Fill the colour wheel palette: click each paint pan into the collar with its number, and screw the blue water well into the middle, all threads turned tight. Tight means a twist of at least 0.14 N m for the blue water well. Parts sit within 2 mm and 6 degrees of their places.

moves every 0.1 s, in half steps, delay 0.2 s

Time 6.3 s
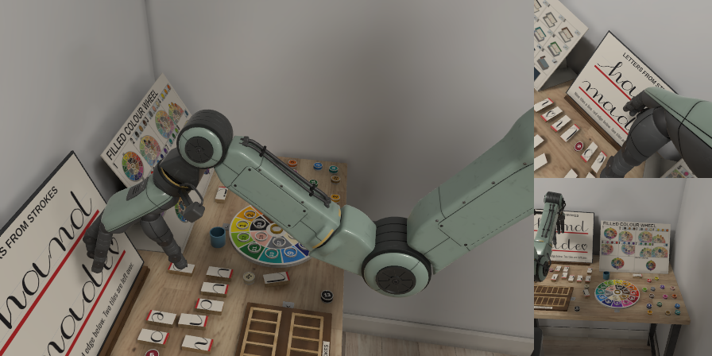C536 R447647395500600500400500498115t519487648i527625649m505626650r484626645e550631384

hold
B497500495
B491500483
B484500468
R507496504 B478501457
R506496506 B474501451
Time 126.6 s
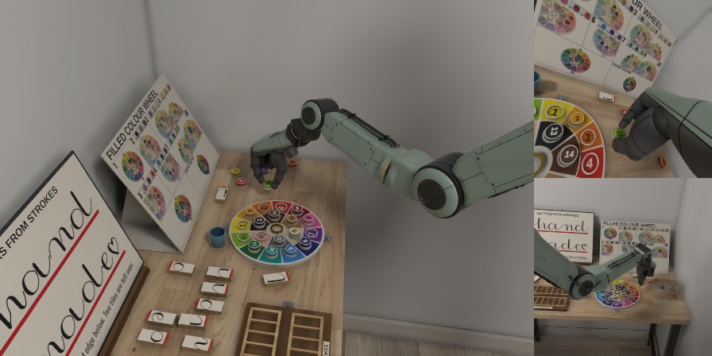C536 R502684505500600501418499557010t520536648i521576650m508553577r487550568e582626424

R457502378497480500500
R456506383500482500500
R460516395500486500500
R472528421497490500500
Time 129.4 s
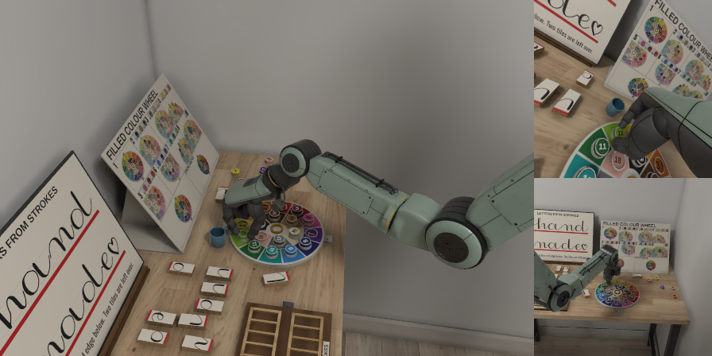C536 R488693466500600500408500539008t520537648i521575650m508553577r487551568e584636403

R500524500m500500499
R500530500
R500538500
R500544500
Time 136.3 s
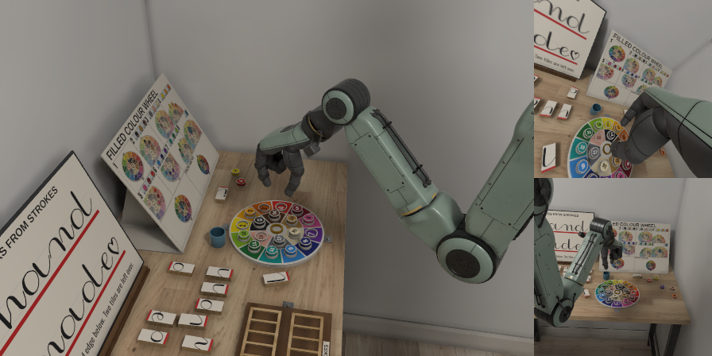C536 R507655461500600500418500557021t520528649i520584650m508552589r487549580e591646404

E572500
E592500
E592500
E570500
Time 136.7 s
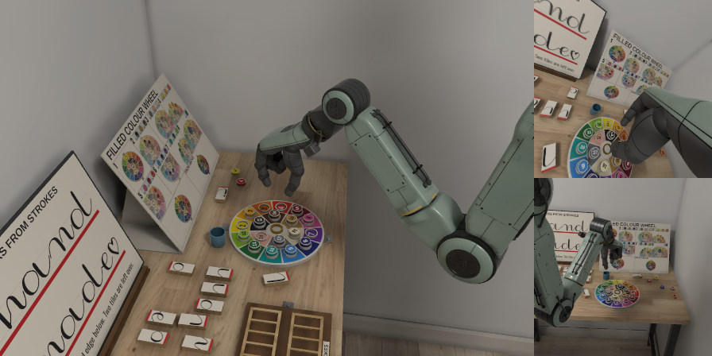C536 R508655461500600500418500557021t520528649i520584650m508552589r487549580e591646404

hold
hold
hold
hold
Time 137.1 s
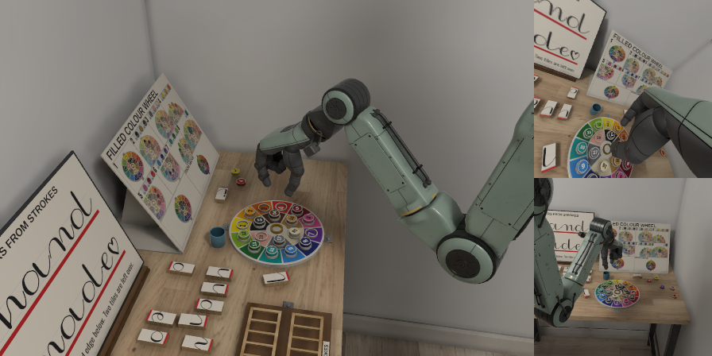C536 R508655461500600500418500557021t520528649i520584650m508552589r487549580e591646404

hold
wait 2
R499498523501498499500
R498496548503494497500
R498494575507490496500
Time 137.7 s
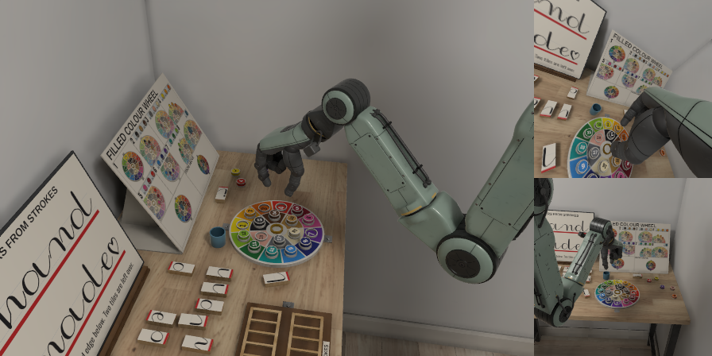C536 R508655462500600500417500556021t520528649i520584650m508552589r487549580e591646404

R496494596509488495500
R494496609509486495500
R497496615510484496500
R497502617512484495500
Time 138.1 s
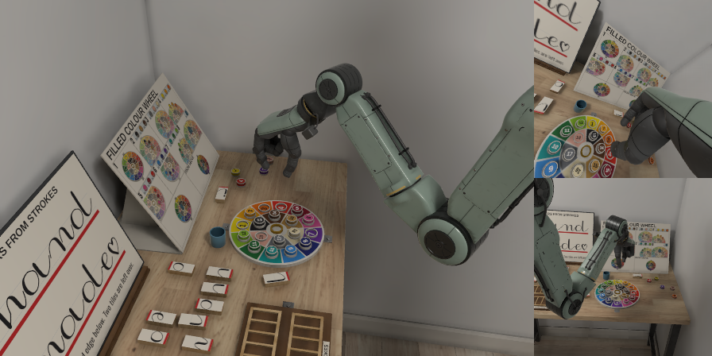C536 R507653480503600505413500550021t520528649i520584650m508552589r487549580e585644413

R497508617512486495500
R495518616513486496500
R497528615513486496500
R497540609511486498500
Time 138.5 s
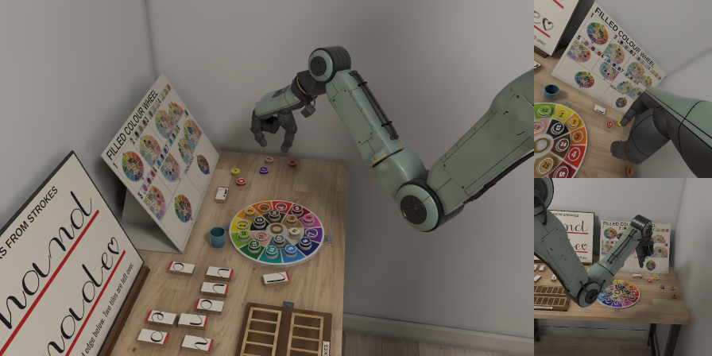C536 R506655506506599513408500539021t520528649i520584650m508552589r487549580e578638428

R497550603511486498500
R496558593511486498500
R497562585510488499500
R497564573510490499500
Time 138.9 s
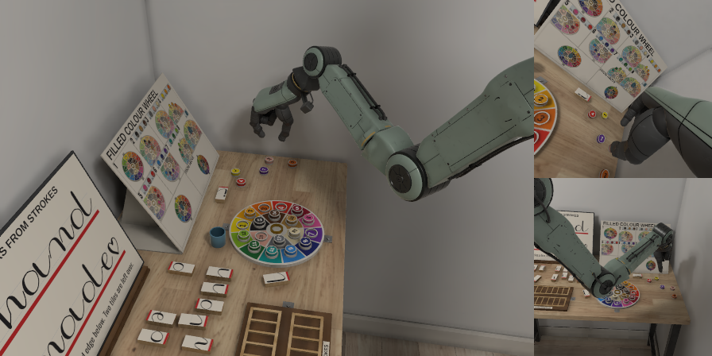C536 R505666533507597522404501527021t520528649i520584650m508552589r487549580e574630445

R498562562510490499500
R498562554510492499500
R498572540507494502500
R499582523
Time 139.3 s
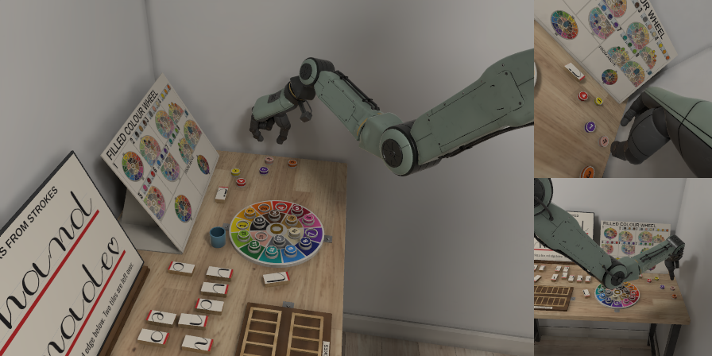C536 R505678546506596527402501520021t520528649i520584650m508552589r487549580e572624452

R500574508
R499554501
R497534497
R499514499
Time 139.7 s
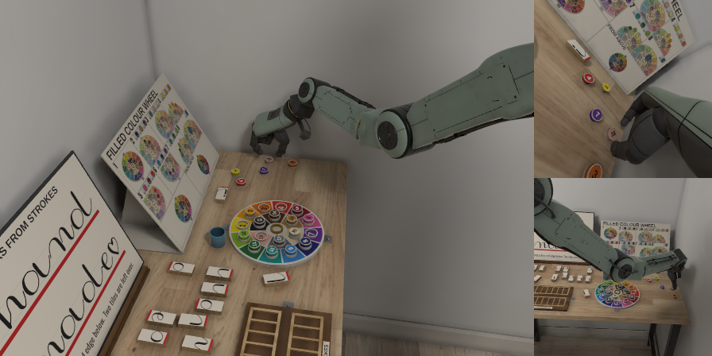C536 R505694551505596529402500519021t520528649i520584650m508552589r487549580e570618460

hold
R499502499
hold
hold
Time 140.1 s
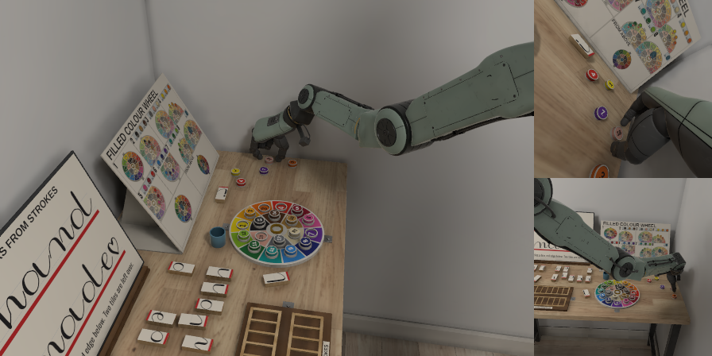C536 R505696551505596529402500519021t520528649i520584650m508552589r487549580e570617460

R502498496
R502498493t499504500i500496500
R500500494t500507500i501493500
Rt500510500i501490500
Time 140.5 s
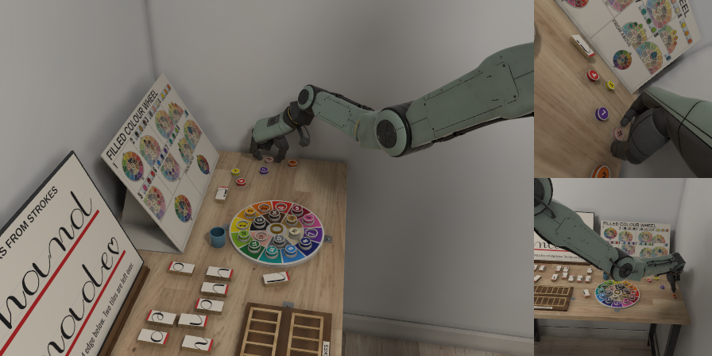C536 R505696551505596529402500519021t520529649i520584650m508552589r487549580e570618459

Rt500501500i500499500
R500496500t500504499i500495499m500500499r500500499
R500476500t500508497i501491497m500500496r500500496
R500456497t501513497i502487497
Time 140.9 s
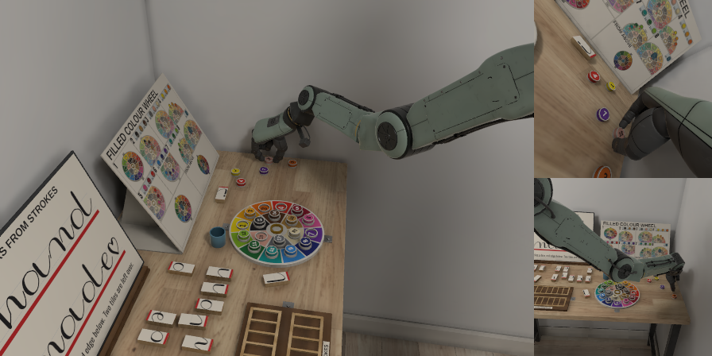C536 R505696550505596529402500519012t520535649i521578650m508553589r487549580e570618459

R499444482499504499500m500500496r500500496
R499440466499506499500m500500496r500500497
R496448452500510500500m500500496r500500497
R494470432500516500500m500500496r500501497
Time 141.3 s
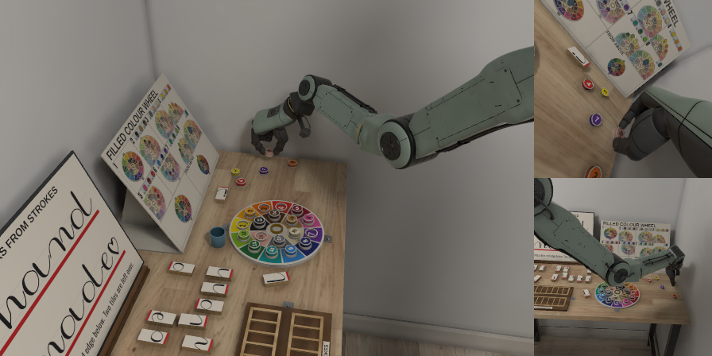C536 R504686548506596529402500520009t519536648i521576650m508553585r487549575e572622455

R491490413499520499500m500500496r500501497
R491496399499522499500
R489496385500524500500m500500497r500501497
R489498376500526500500m500501497r500501497
